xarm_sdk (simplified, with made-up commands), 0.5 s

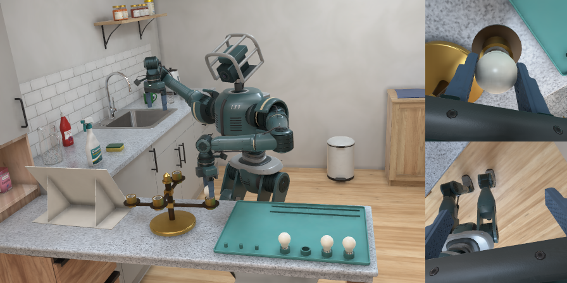R 330 -262 437, 0 0 -100, 0 -100 0, 110. L 457 203 163, 0 0 -100, 39 92 0, 43. Base. Camera 1530 1430 920, -64 -70 -32, -72 69 -9
right.set_servo_cartesian([329.7, -261.6, 437.3, -180.0, 0.0, 0.0])
right.set_gripper_position(850)
left.set_servo_cartesian([456.9, 203.4, 162.6, -179.9, 0.1, 157.0])
left.set_gripper_position(335)
base.move(0.0, 0.0, 0.0)

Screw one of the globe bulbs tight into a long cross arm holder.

right.set_servo_cartesian([330.2, -261.5, 437.1, -180.0, 0.0, 0.0])
left.set_servo_cartesian([457.0, 203.4, 161.6, -179.5, -0.2, 138.4])
left.set_gripper_position(305)
